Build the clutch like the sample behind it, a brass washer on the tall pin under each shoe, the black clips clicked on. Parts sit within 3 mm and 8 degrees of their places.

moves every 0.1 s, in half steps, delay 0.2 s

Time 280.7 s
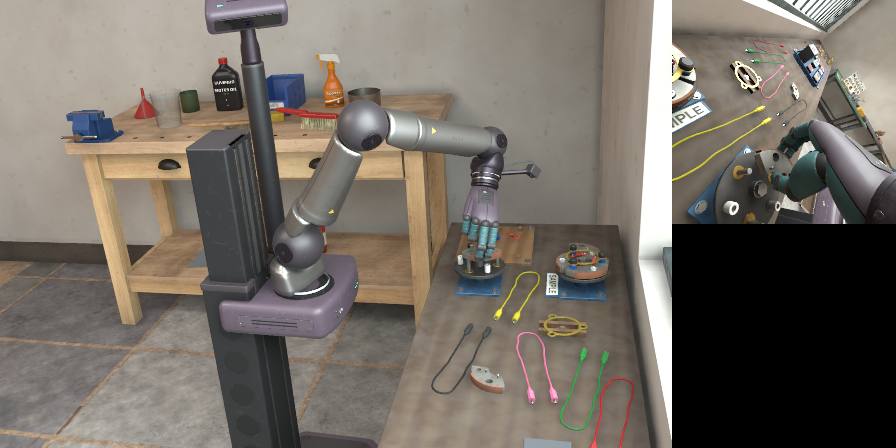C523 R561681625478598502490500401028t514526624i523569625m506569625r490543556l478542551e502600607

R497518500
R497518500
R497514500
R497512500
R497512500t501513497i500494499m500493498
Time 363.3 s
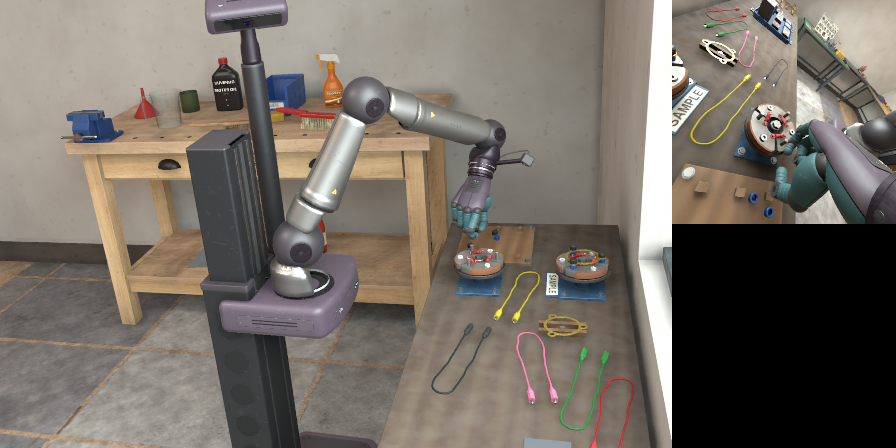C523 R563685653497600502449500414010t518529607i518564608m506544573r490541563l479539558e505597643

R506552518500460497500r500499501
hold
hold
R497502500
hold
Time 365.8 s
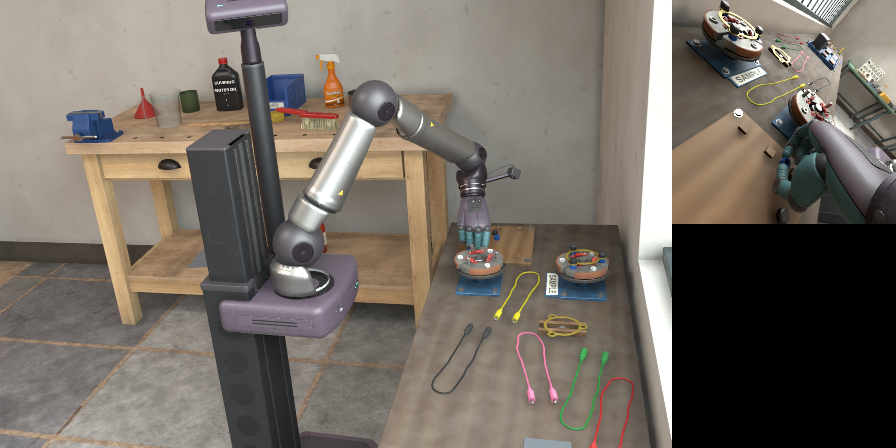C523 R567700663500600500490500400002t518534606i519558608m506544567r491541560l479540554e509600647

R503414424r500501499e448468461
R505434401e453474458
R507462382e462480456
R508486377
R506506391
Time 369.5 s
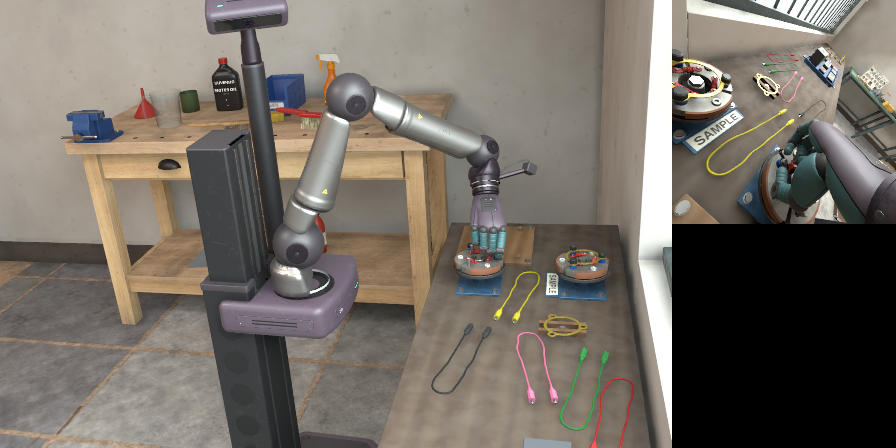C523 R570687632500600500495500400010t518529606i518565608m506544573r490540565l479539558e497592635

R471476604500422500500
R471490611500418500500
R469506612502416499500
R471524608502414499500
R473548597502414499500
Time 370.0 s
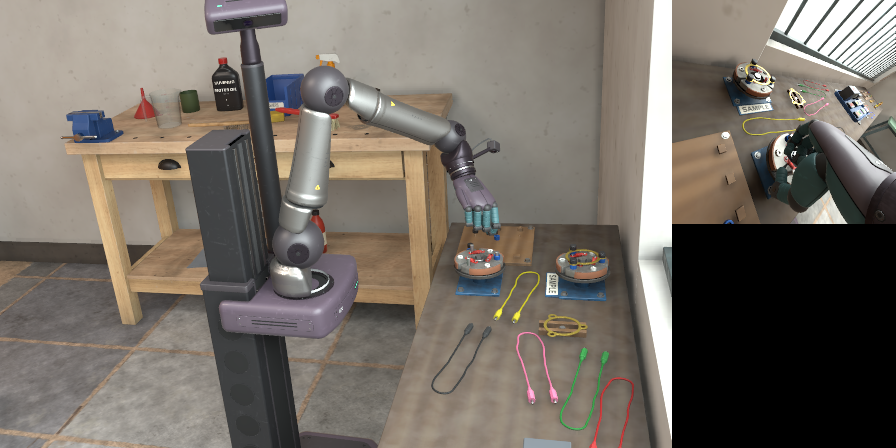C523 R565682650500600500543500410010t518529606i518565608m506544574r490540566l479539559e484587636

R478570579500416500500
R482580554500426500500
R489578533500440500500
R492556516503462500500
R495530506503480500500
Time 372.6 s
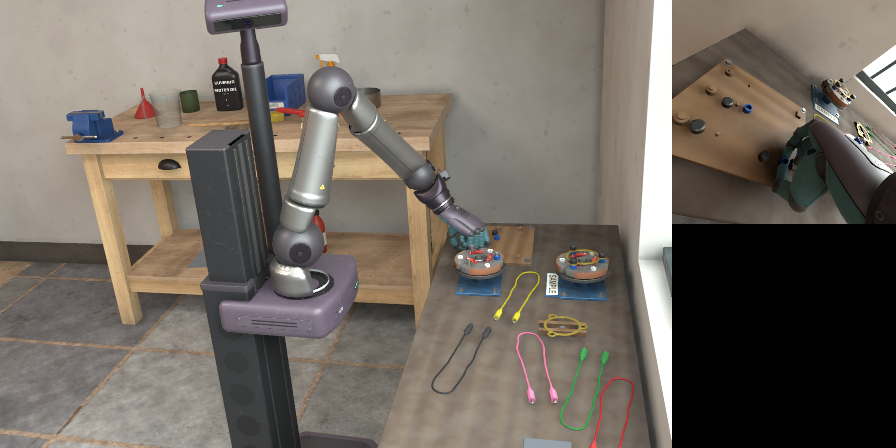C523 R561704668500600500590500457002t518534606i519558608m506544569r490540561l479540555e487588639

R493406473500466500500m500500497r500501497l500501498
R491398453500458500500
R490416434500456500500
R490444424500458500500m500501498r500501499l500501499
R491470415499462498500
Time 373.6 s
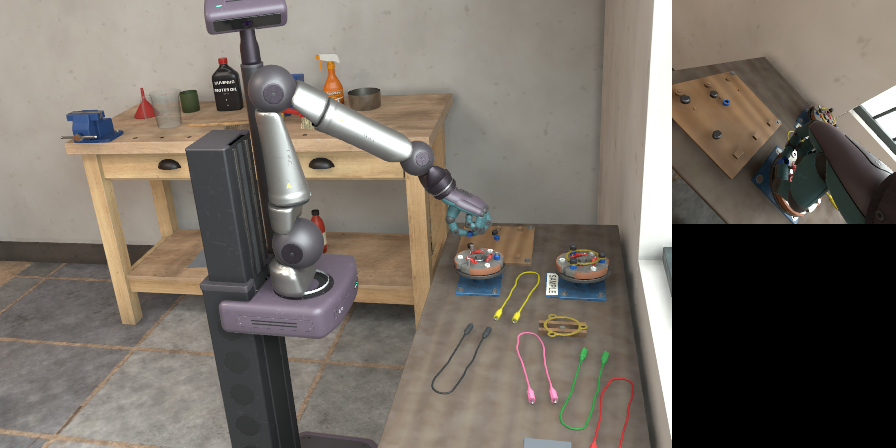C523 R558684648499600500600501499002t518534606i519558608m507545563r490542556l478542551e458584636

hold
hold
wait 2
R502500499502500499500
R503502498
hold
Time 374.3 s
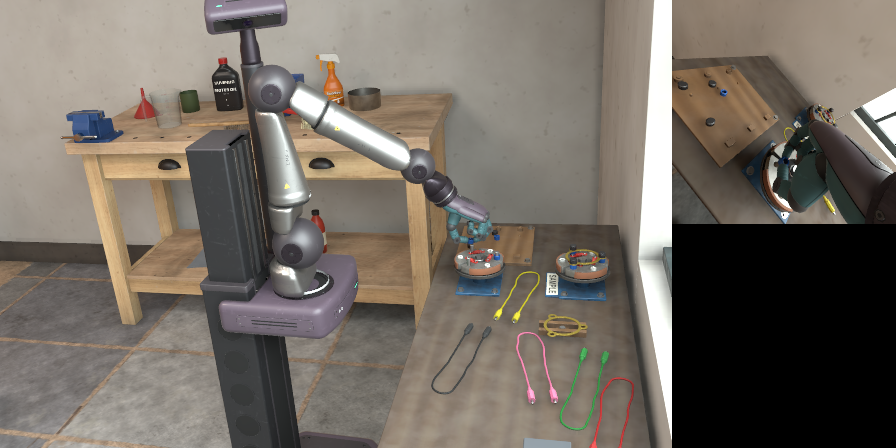C523 R558686643500600499600500504002t518534606i519558608m507545563r490543556l478542551e458584636

R500502497
R500504497
R502506496
R500508497
R500510497
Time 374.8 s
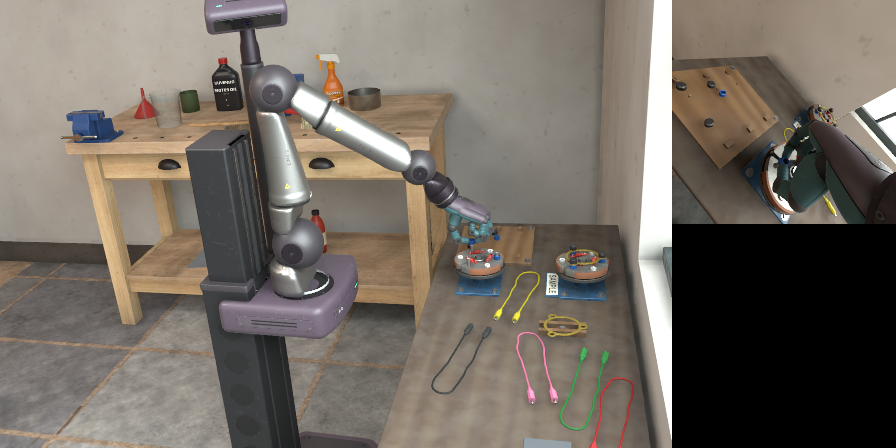C523 R559686643500600500600500504002t518534606i519558608m507545563r490543556l478542551e458584636

R499518498t500504498i501493496
R499526498t500503499i501495497
R499524498t500501499i500499499
Rt500499500i500502501
R500506500t500497500i500504500
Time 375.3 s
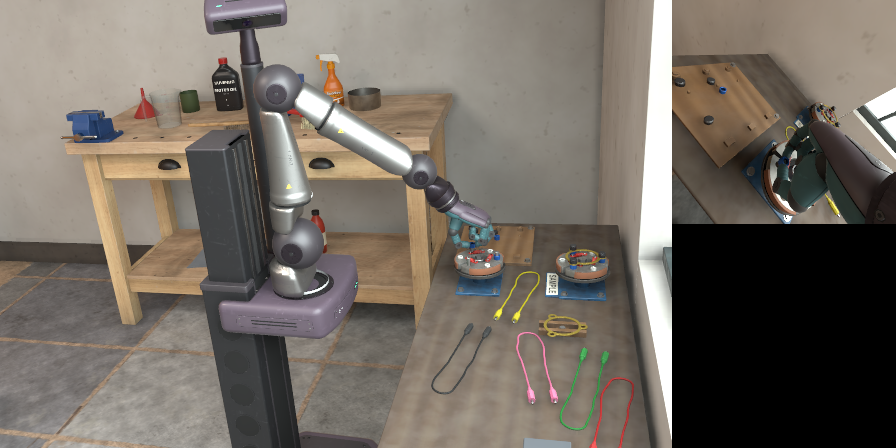C523 R559689643500600500600500504002t518534606i518557607m507545563r490543556l478542551e461584635

Rt500495500i500505500
hold
Rt500499499i499503500m500500501r500499501l500500501
Rt500501500m500499505r500498504
Rm500499506r500499503l501497504
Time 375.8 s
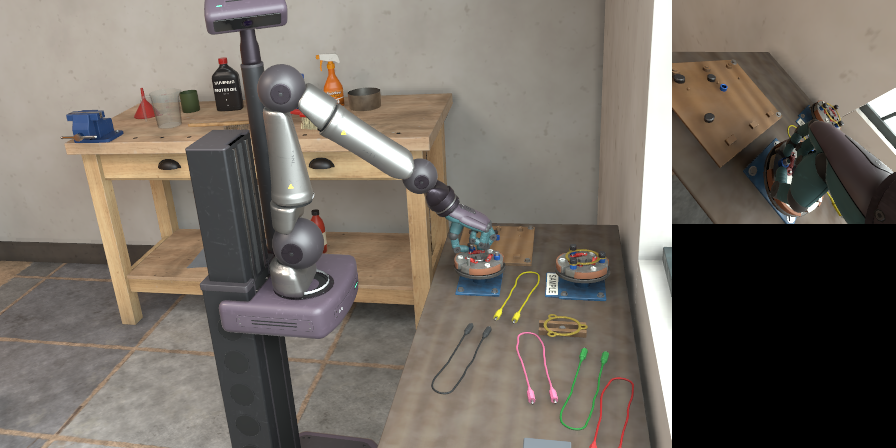C523 R559691643500600500600500504010t518529606i518563608m507545563r490543556l478542551e462584635

Rm500500506r500499506l500499503
R497490500m500500506r500499505l501497504
R498476501m500500505r500500504
R505458514500506500500r500500502l501499503
R515446531500514500500m500500502r500500502
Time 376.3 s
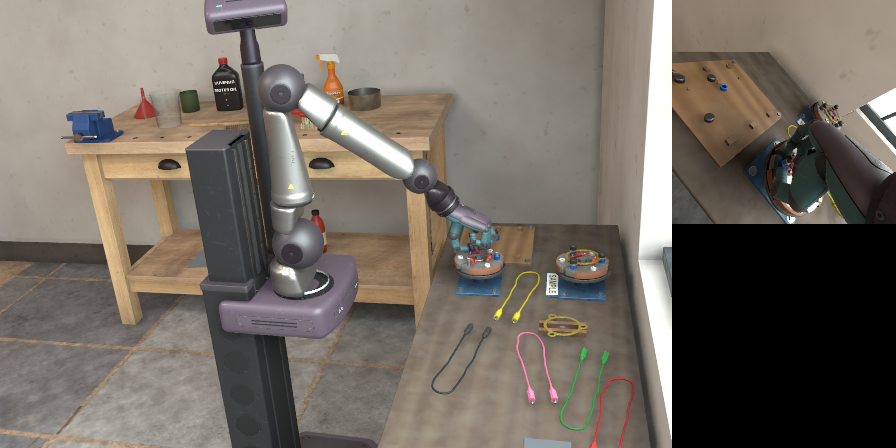C523 R559691643500600500600500504009t518530606i518564608m507544570r490541562l478540555e462584635

R525452553500522500500
R534466569500528500500r500500502l500500501
R542480580500534500500l500501501
R552488598500540500500
R559496610499546498500
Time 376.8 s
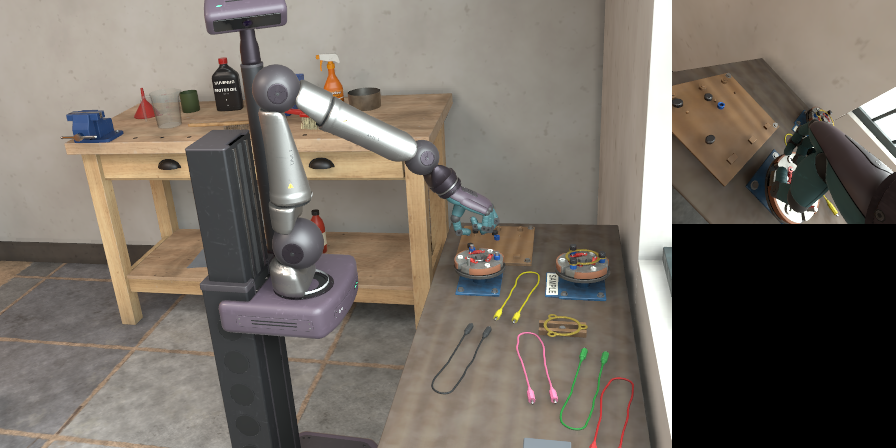C523 R562683650500600500600500495009t518530606i518564608m507544574r490541565l479538559e461584635

R564508619500550497500
R564522619499552496500
R558548609500552497500
R547572594500548497500e636554560
R531584564500540497500e613552555
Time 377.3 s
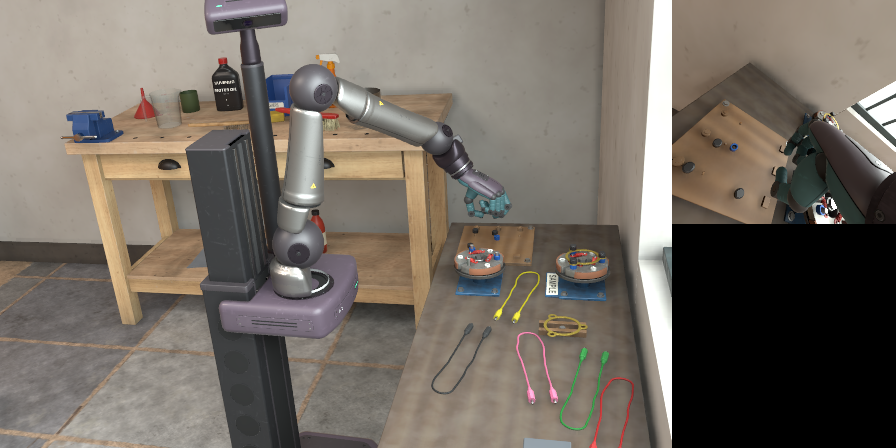C523 R573683671499600500594501466009t518530606i518564608m507544574r490541566l478539559e481587637

R517580537500528497500
R506554515
R501528504500508500500
R498510501
hold
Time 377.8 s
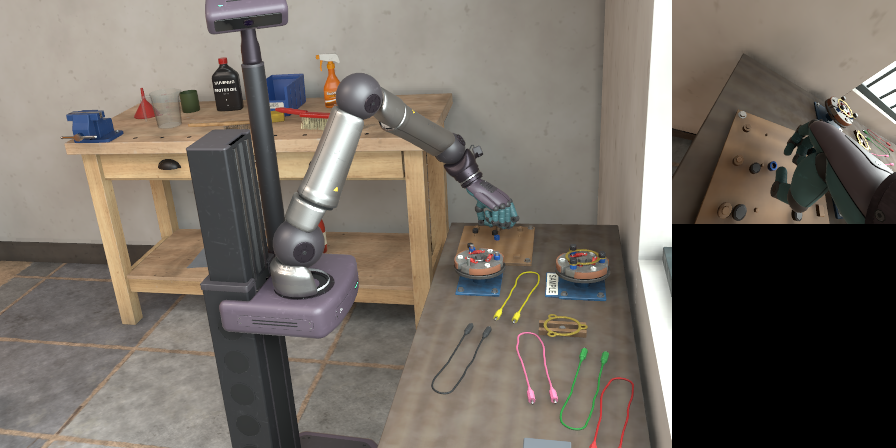C523 R580697684500600500582500443009t518530606i518564608m507544574r490541566l478539559e502595647

hold
hold
R499514498
R498526497502500499500
R498532497
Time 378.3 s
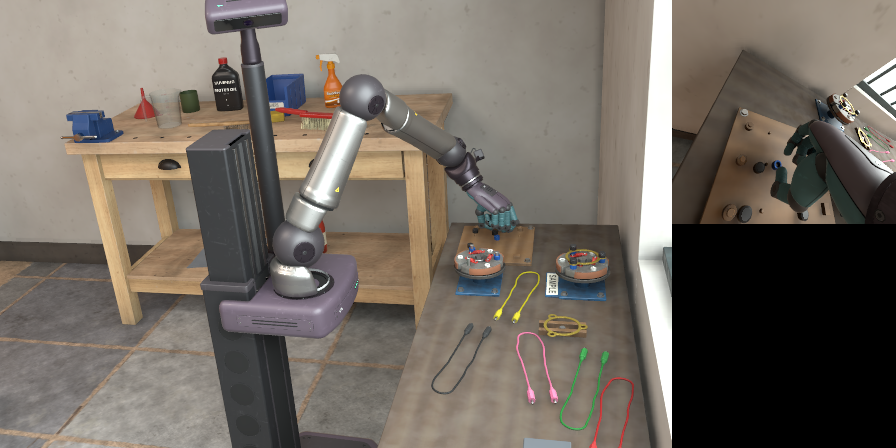C523 R580699684500600500582500442009t518530606i518564608m507544574r490541566l478539559e503596648

R498528497t500505500i501495500
R499518498
R499510498i501495500
Ri500495500
Rt500499499i500498499r500500499
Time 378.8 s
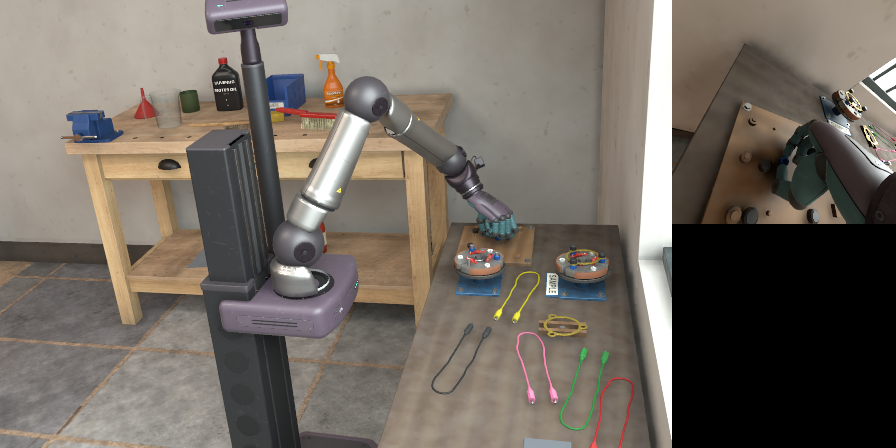C523 R580704684500600500582500442003t518534606i518560608m507544574r490541566l478539559e505598649

Rt500501498i500497498m500500498r500500498l501500499
Rt500504497i501496497m500500497r500500497l501500497
Rm500500497r500500497
Rt501505498i501494498m500500497r500500497l501500497
R497498500m500500497r500500497
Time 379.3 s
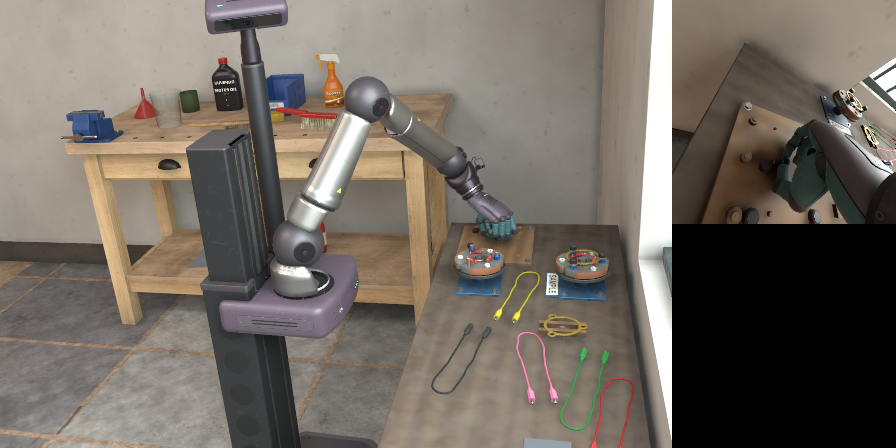C523 R580705684500600500582500442002t518534605i518558607m507544572r490541565l479539558e506598649

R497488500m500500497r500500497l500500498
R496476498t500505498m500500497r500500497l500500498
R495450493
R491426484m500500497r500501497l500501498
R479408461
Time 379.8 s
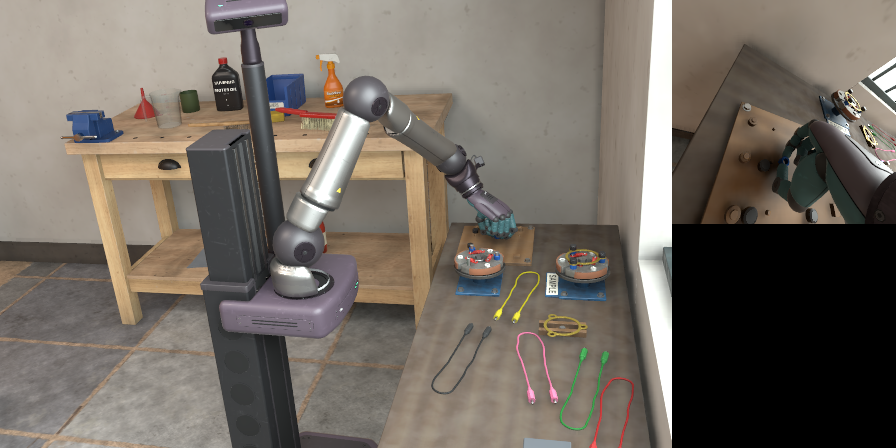C523 R580703684500600500581500442002t518534606i518558608m507544567r490540560l479540554e505597649

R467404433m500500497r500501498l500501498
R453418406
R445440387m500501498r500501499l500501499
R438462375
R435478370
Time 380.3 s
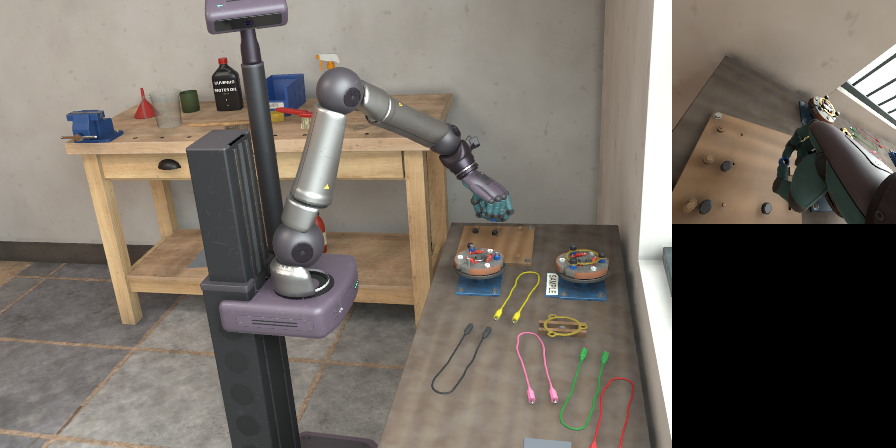C523 R575686673500600501582500442002t518534606i518558608m507544563r490541557l478541551e492590642

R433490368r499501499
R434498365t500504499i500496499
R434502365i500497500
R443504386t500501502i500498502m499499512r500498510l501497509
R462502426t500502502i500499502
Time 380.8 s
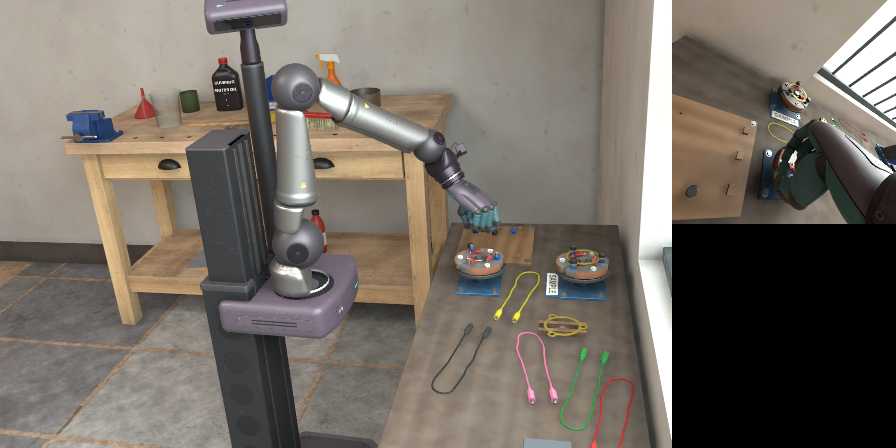C523 R563683647500600501582500442000t518539604i519552605m507545563r490543556l478542551e470584636

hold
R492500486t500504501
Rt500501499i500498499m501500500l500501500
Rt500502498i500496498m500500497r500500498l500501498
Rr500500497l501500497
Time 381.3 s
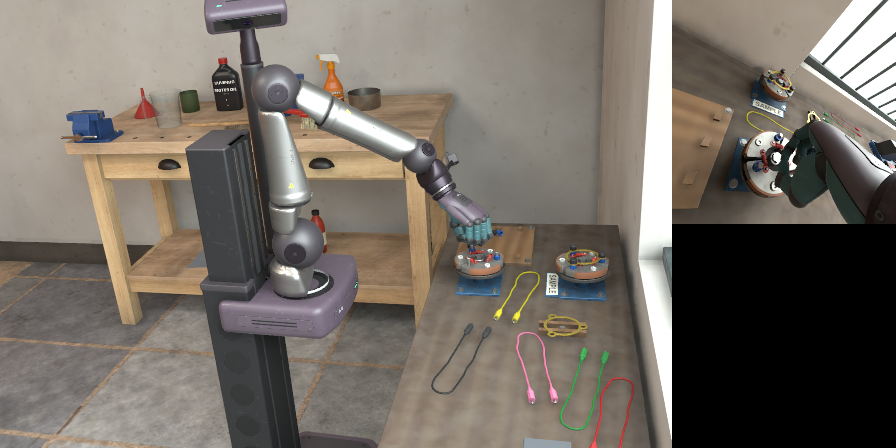C523 R557683635500600501582500442000t518540607i519552608m506543574r490541566l479538560e459584635

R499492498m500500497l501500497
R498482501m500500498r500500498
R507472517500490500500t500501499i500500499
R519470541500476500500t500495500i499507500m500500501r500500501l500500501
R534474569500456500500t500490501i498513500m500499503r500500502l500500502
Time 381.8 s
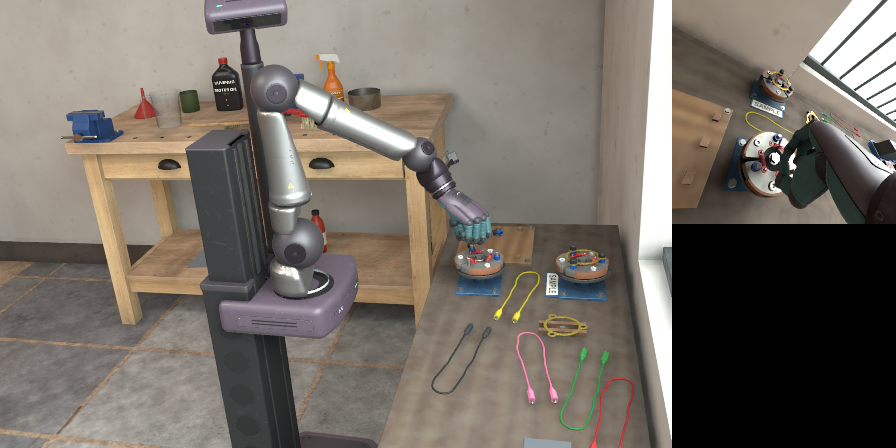C523 R557682635500600500582500442000t517540606i519551608m506543570r490541563l479539557e459584635

R545482595500440500500t500489501i498513500
R554488611500430500500i499508500m500500502r500500502l500500502
R558492620502424499500t500497500m500501502
R561496624502422499500
R559500625502422499500r500500501
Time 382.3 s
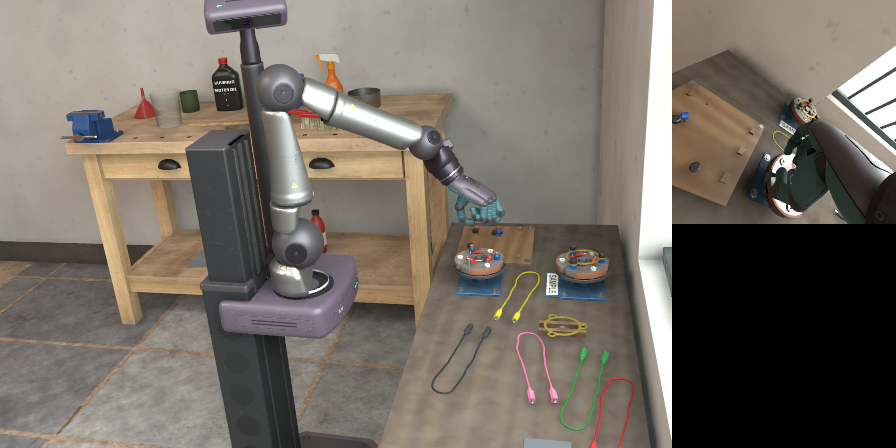C523 R565678651499600500596501473010t517529607i517565608m506543573r490540565l479539559e462584635

R561508624502422499500
R560518622502422499500
R557536614502422499500
R551556606502422499500
R538570581503430498500
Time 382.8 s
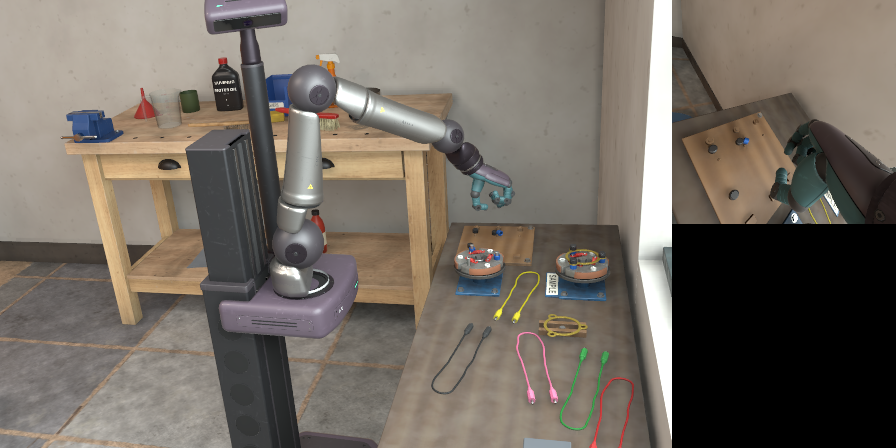C523 R577680676499600499596501527011t517528607i517565608m506544574r490540566l478539559e478586634

R525576553503444498500
R512560528503462498500
hold
R501514504502490499500
hold
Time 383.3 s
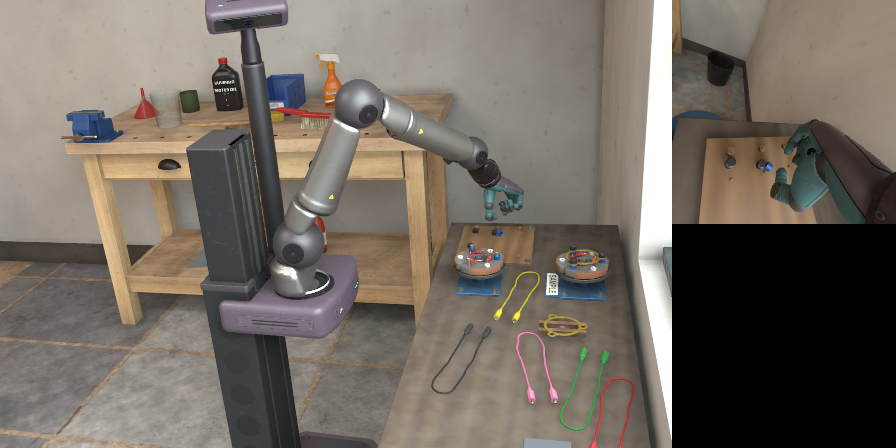C523 R583692690499600499579501561011t517528607i517565608m506544574r490540566l478539559e501594628

hold
hold
R498508497513508515500
R498516497526516530500
R500524493536522541500
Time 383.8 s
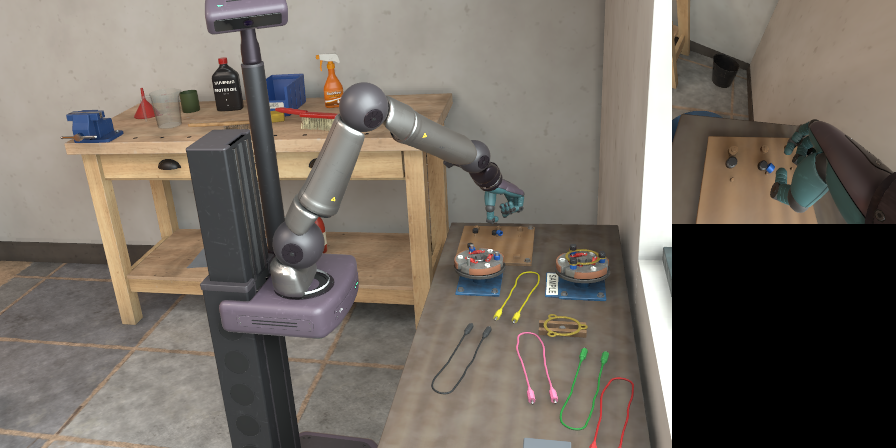C523 R584694690500600500576500565011t517528607i517565608m506544574r490540566l478539559e503596626

R501526494542522546500e558558422
R499526496544524548500e557564421
R499524496542522546500
R498516497530516532500
R498508497
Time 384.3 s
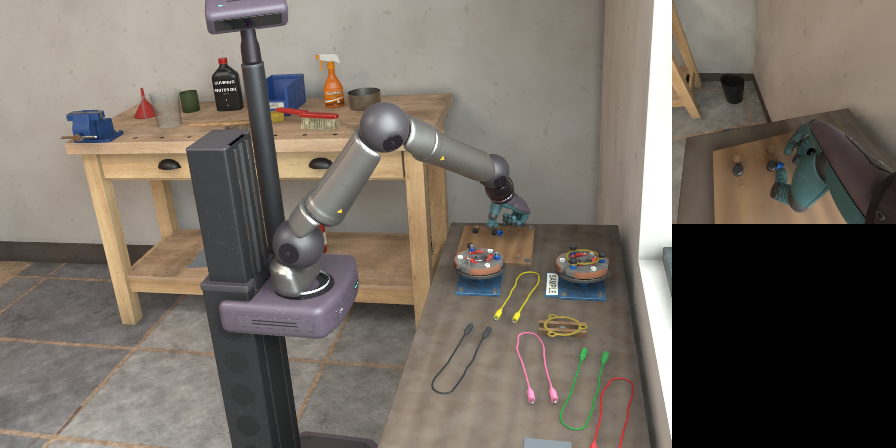C523 R583699691473593526584509554011t517528607i517565608m506544574r490540566l478539559e512604615

R497502500507504507500
hold
hold
hold
R497504500
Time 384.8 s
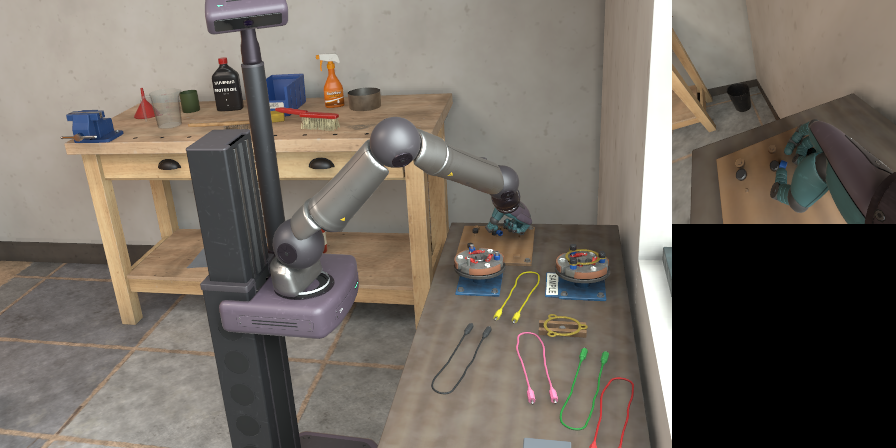C523 R583700691465586537585513550011t517528607i517565608m506544574r490540566l478539559e517610609

R497510500
R496516498
R498518497t500505500i500495500
R498514497
R499510498i501495500
Rt500502500i501495500
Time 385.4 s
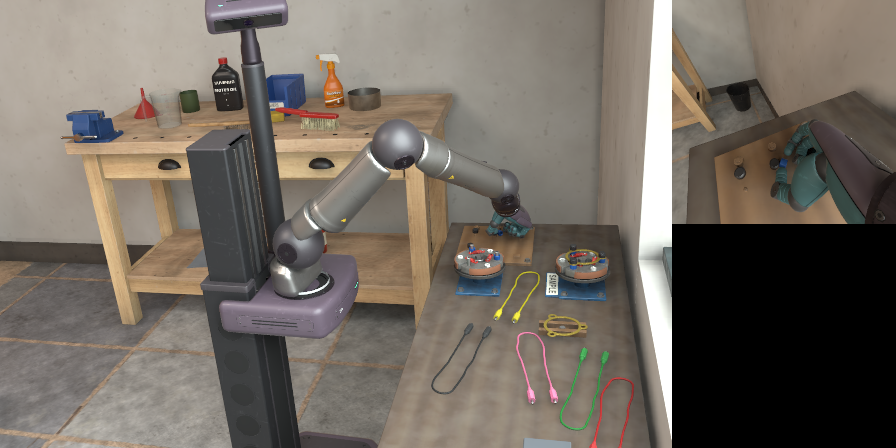C523 R583702691465586537585513550008t517531607i518563608m506544574r490540566l478539559e518611608

Ri501495500
Rt500502500i500495500
Rt500499499i500499499
Rt500502498i500497498m500500498r500501499l501500499
Rt501504497i501495496m500500497r500500497l501500497
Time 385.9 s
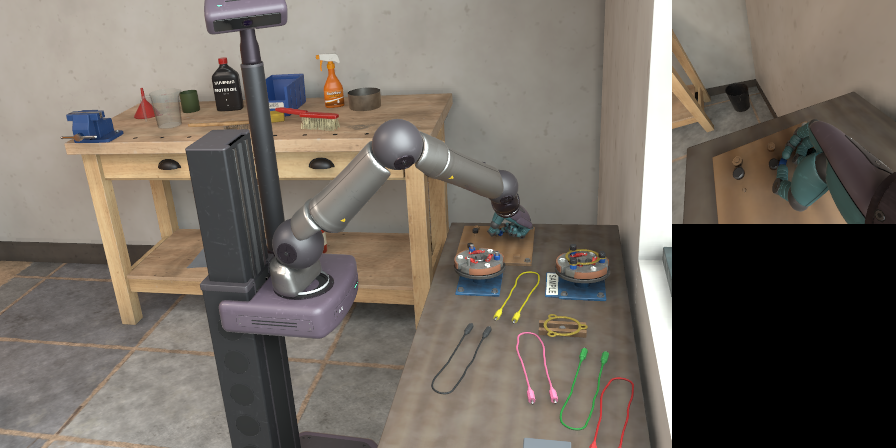C523 R583703691466587537586512550002t517533607i518558609m506544574r490540565l478539559e518611608

R496504498t501505497m500500497
R494494499t500506497i501493497m500500497r500500497l501500497
R494482499498500501500m500500497r500500497l501501498
R496470498483498490500t500506497m500500497l501501498
R498466497464494477500t500505498i501493497m500500497r500501497l500500498
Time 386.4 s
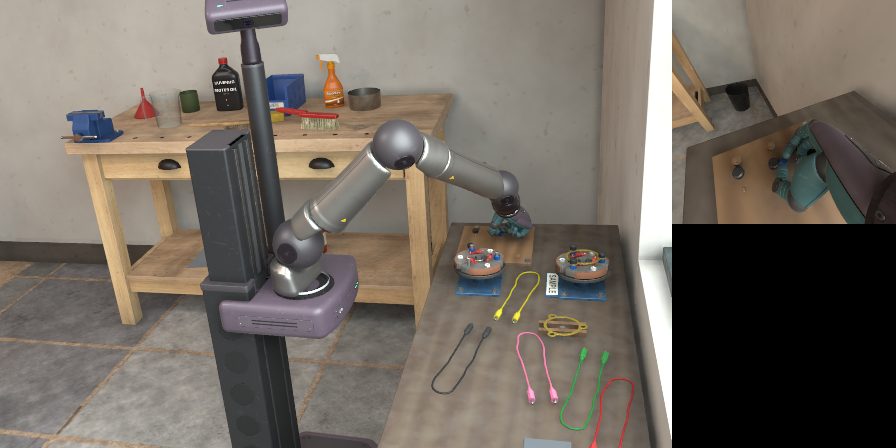C523 R583703691466586537586513550002t518534606i518558608m507544570r490540562l479539556e518611608

R500470497447492464500t500503498i501495497m500500497l500500498
R504478495437490456500t500502499i501496498m500500497l500501498
R506484491433488450500t500503498i501496497m500501498r500502499l500501499
R505488489431488448500t500504498i501495497e430450636
R505490489433488447500i501494497m500501499r500501499l500501499e434464625
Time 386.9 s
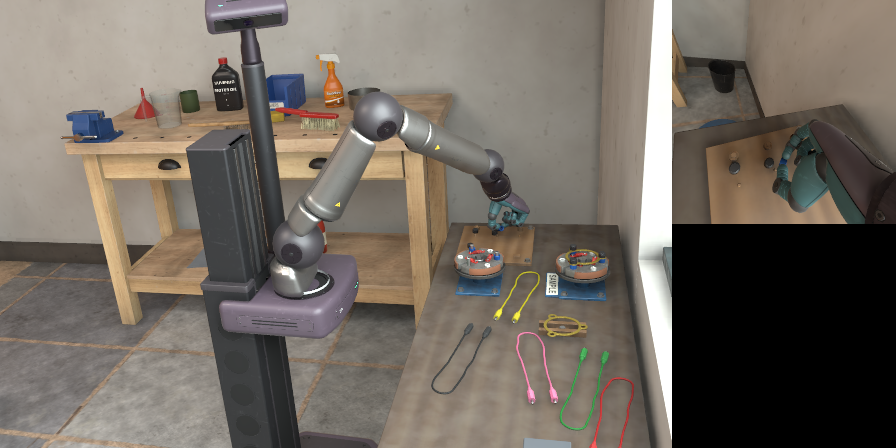C523 R583699690479597514586511551002t518533607i518558609m507544566r490540558l479540553e510600623

R505492489434488449500t500505497i501493496m500500498r500501499e442478619
R505498489437488449500t500506497r500501498l500501499e448490620
R505502489437488449500
R503510490440490450500l500500499
R503518493444490452500
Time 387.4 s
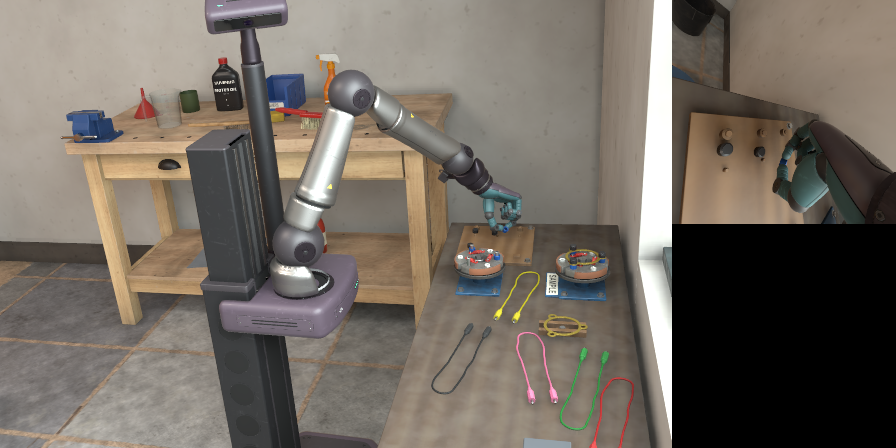C523 R586699685517592465584505554003t517533607i518558608m507545563r490543557l478542552e497593648

R503520498455490461500
R503520500
R500516500486496488500t500505497m500501499
R499512498t500503499i501496498m500501500
Rt500501499i500498499m500500501
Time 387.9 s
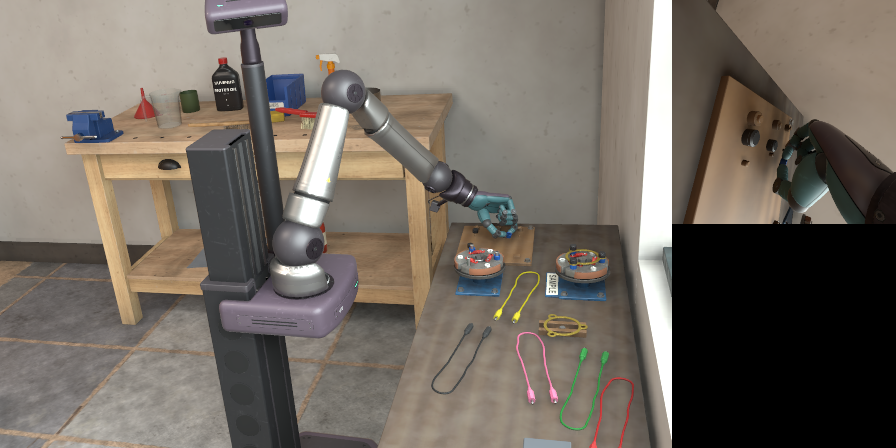C523 R588701683541570441581501558003t517533607i518558608m507545563r490543556l478542551e493597667

R497504500t500499500i500501500m500499501
Rt500497500i500503500m500499500
Rt500495500i499505500
Ri499508500m500499503r500498502l500499501
Ri499508500m500500506r500497504l501498505
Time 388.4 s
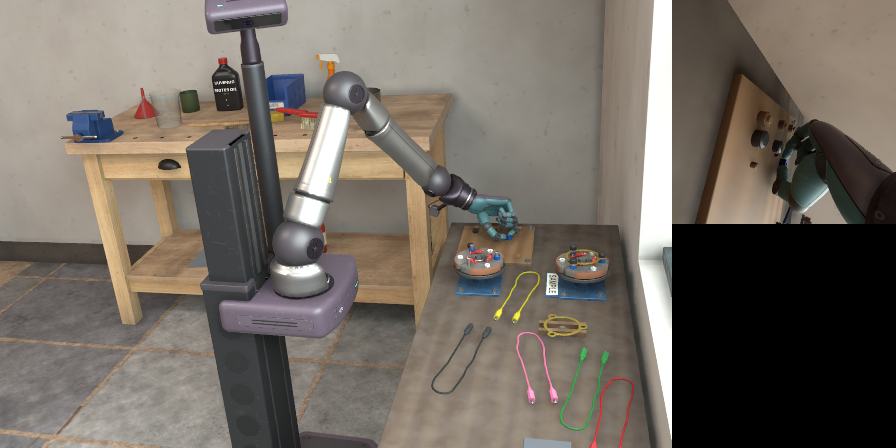C523 R588703683542568440581500558005t517531607i518559608m507544563r490543556l478542551e494598669

Ri499505500m500499507r500498506l500499504
Ri500501500m500500506l501499503
Ri500499500m500500505r500500502l500500502
Rr500500502
R499494498i500499500r500500502l500500502
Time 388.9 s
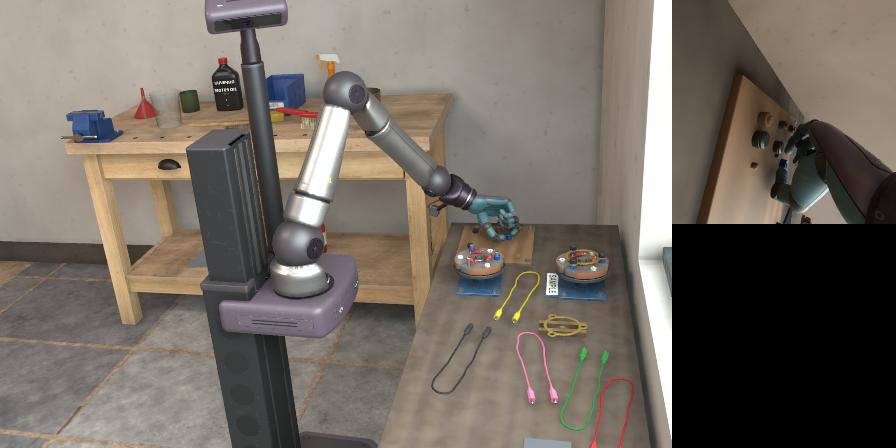C523 R588703683542568440581500558012t517528606i517567608m507543571r490540562l478540555e494598669

R499486498r500500502
R499476498r500500502l501500502
R497466500r500500502
R497468500
Rl500500501
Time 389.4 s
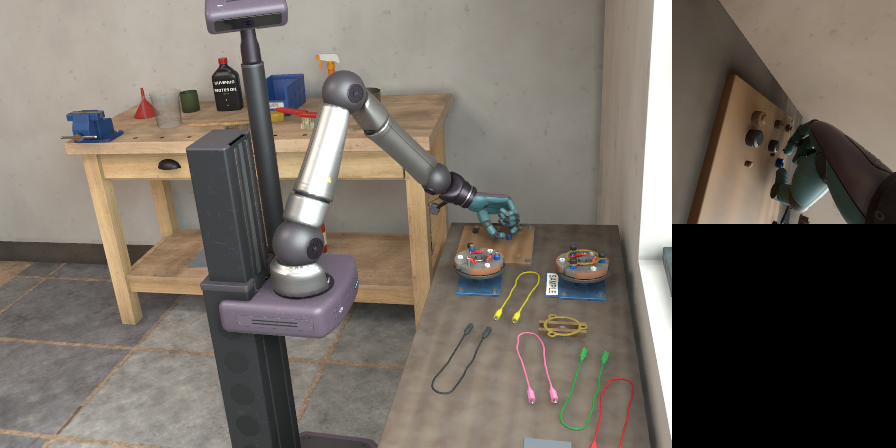C523 R588701683542568440581501558011t517528607i517566608m507544574r490540565l478540558e493597668

R499488498l500499501
hold
hold
hold
R499498496518492512500t500501499i500499499
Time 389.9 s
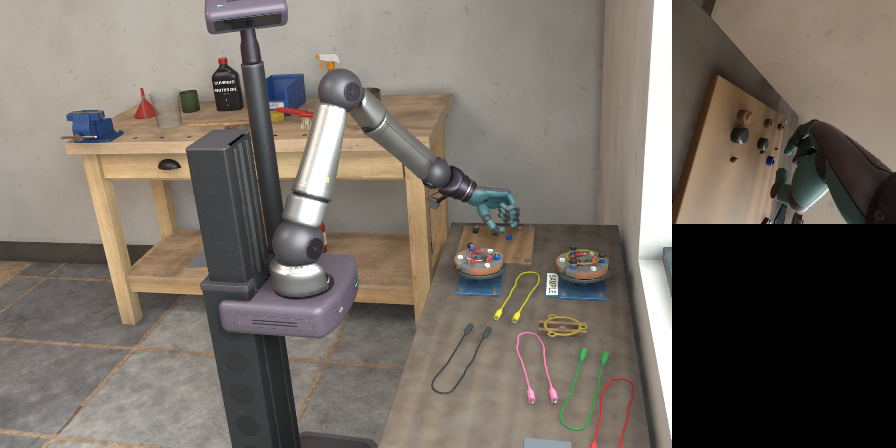C523 R588698683542568440581500558011t517528607i517566608m507544574r490540566l479539559e491596666

R500498493533484526500t501504498i501496498m500500499r500500499l500500499
R500496490538480529500t500502499i500497499m499500500r499500500l501500500
R501496494537482528500t501506498i501494498m500500498r500500498l500501498
R500496497532484524500t500499501i500501501m500500501r500500501l500500501
R502496496528486522500l500500501
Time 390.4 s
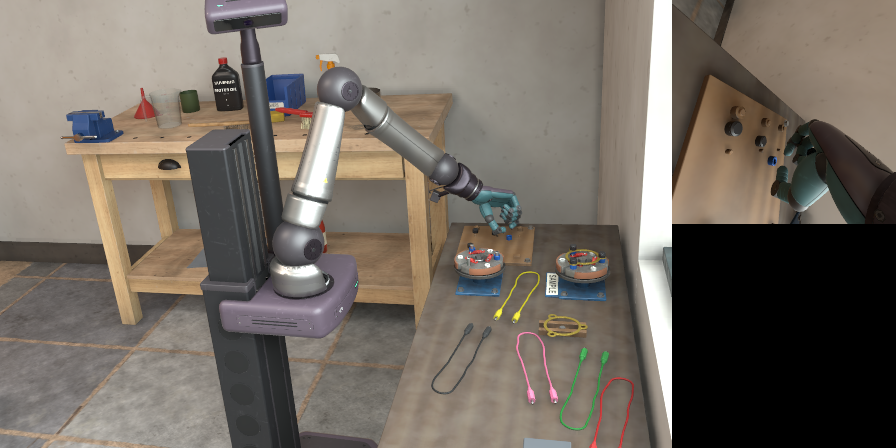C523 R588698683537581454577501564007t518531605i518563607m506543573r490540565l479539559e491593660

R502494496527486520500
R504494495525486521500e548508380
R501494494525486521500
R501494494525486524500e549528375
R501494494525486524500
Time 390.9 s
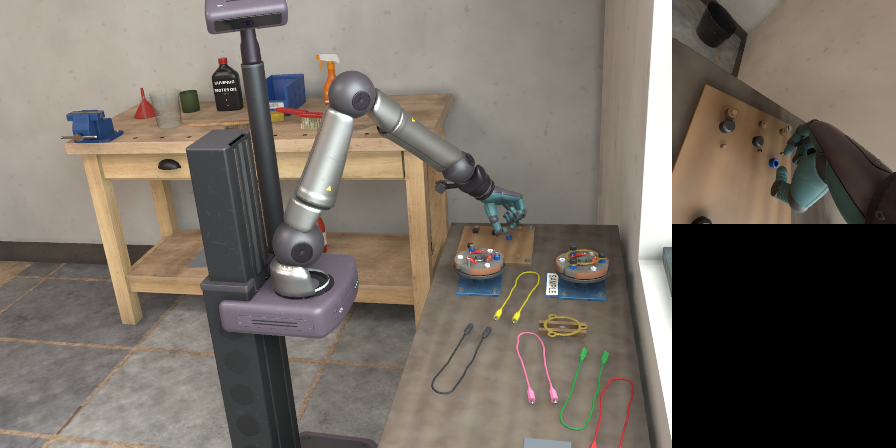C523 R588699683526593473570501571009t518530606i518564608m506544574r490540566l479539560e498593643

R502496496529482531500e560558364
R504498495535478539500
R505496494533480536500
hold
hold
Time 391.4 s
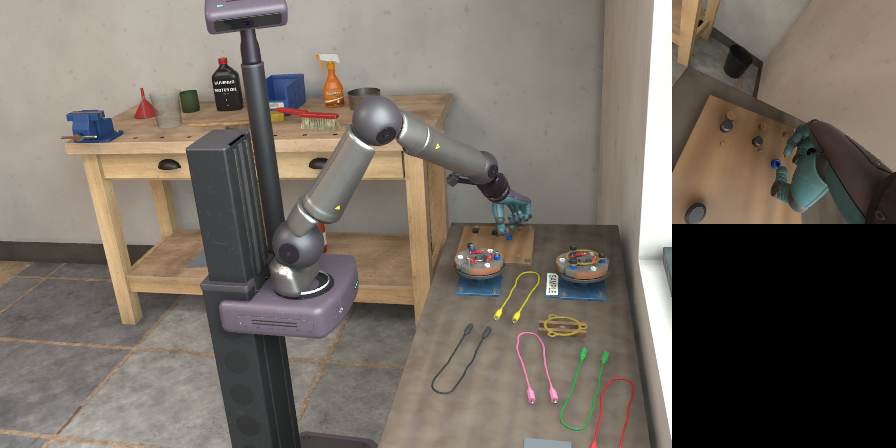C523 R588699683510599490563501578009t518530606i518564608m506544574r490540566l479539560e509601618

hold
hold
hold
R496514501
R494526502501500502500
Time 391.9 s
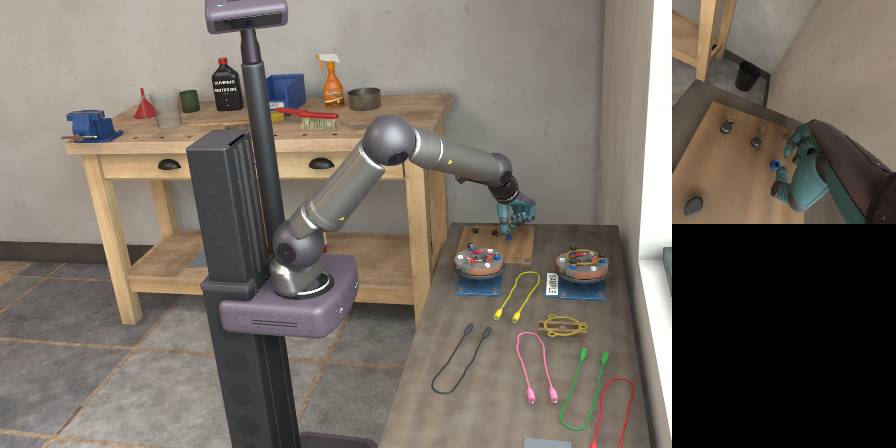C523 R588699683500600500558500581009t518530606i518564608m506544574r490540566l479539560e514608607

R494532502
R496528501t500505500i500495500
R496518498
R496510498
Rt500501500i500497500
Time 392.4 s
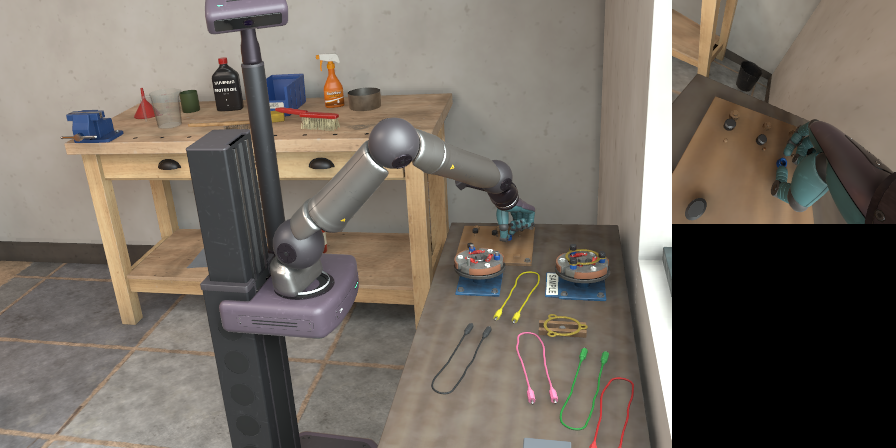C523 R588703683500600500558500581005t518532606i518562608m506544574r490540566l479539560e516610607

Rt500499499i500498499r500500499l500500499
Rt500501498i501496498m500500497r500500497l500500498
Rt501504497i501495497l501500497
Rm500500497r500500497
Rt501505498i501494498m500500497r500500497l501501497
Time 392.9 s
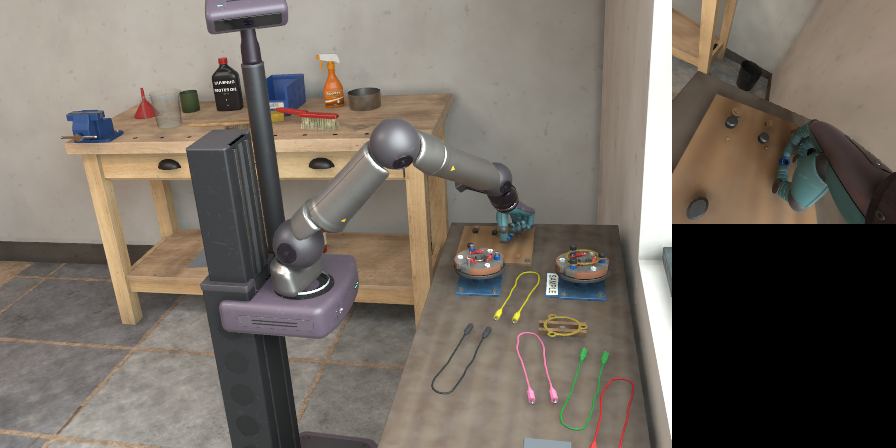C523 R588704683500600500558500581003t518533605i518559607m506544572r490540564l478539558e517610607

Rm500500497r500500497
R499488498m500500497r500500497l501501498
R498474497502502499500t500505498m500500497r500500497l500500498
R495448493502516499500
R488424484500536500500m500500497r500501497l500500498
